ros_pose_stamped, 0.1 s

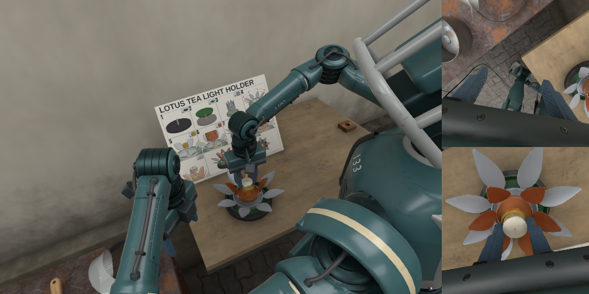R 407 77 961, 0 1 -100, 39 92 1, 36. L 341 343 1053, -1 1 -100, 39 -92 -2, 84. Base. Camera -4 452 1571, 62 -45 -64, -66 -75 -11
right_pose: {position: {x: 0.4067, y: 0.0769, z: 0.9605}, orientation: {x: 0.197, y: 0.980, z: 0.004, w: 0.000}}
right_gripper: {position: 0.0362}
left_pose: {position: {x: 0.3405, y: 0.3429, z: 1.0529}, orientation: {x: -0.980, y: -0.196, z: 0.003, w: 0.007}}
left_gripper: {position: 0.0839}
base: {forward: 0.0000, left: 0.0000, turn_left: 0.000}

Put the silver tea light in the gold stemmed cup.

right_pose: {position: {x: 0.4066, y: 0.0769, z: 0.9566}, orientation: {x: 0.197, y: 0.980, z: 0.004, w: 0.000}}
right_gripper: {position: 0.0000}
base: {forward: -0.0001, left: -0.0001, turn_left: 0.000}
